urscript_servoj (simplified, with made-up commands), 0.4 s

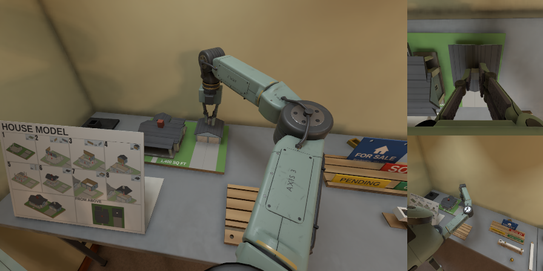R joints 10 103 -89 70 -79 95 45, 788 264 870, 0 0 -100, 27 -96 0, 15. Torso joints 580. Base. Camera 232 35 1317, 67 31 -67, 42 -91 0
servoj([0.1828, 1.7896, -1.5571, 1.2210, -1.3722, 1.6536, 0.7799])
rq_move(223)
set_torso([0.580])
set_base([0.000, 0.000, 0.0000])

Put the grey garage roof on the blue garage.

rq_move(190)
